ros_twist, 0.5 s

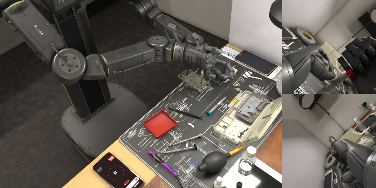R 568 195 166, 40 92 -2, 92 -40 -2, 0, tips 45 84 65, 19 39 47, 4 37 44, -10 35 39, -24 37 53. L 604 149 86, 58 -82 0, -82 -58 1, 12, tips 14 -22 91, 14 -57 92, 6 -37 62, -8 -34 55, -18 -34 49. Base. Camera 937 -415 763, -53 39 -75, 69 72 -11

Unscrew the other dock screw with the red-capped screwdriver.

right_twist: {linear: {x: 0.000, y: 0.002, z: -0.002}, angular: {x: 0.00, y: 0.00, z: 0.00}}
right_gripper: {position: 0.000}
right_thumb: {thumb_x: 0.000, thumb_y: 0.000, thumb_z: 0.000}
right_index: {index_x: 0.000, index_y: 0.000, index_z: 0.000}
right_middle: {middle_x: 0.000, middle_y: 0.000, middle_z: 0.000}
right_ring: {ring_x: 0.000, ring_y: 0.000, ring_z: 0.000}
right_little: {little_x: 0.000, little_y: 0.000, little_z: 0.000}
left_twist: {linear: {x: 0.000, y: 0.000, z: 0.000}, angular: {x: 0.00, y: 0.00, z: 0.00}}
left_gripper: {position: 0.012}
left_thumb: {thumb_x: 0.000, thumb_y: 0.000, thumb_z: 0.000}
left_index: {index_x: 0.000, index_y: 0.000, index_z: 0.000}
left_middle: {middle_x: 0.000, middle_y: 0.000, middle_z: 0.000}
left_ring: {ring_x: 0.000, ring_y: 0.000, ring_z: 0.000}
left_little: {little_x: 0.000, little_y: 0.000, little_z: 0.000}
cmd_vel: {linear: {x: 0.000, y: 0.000}, angular: {z: 0.000}}
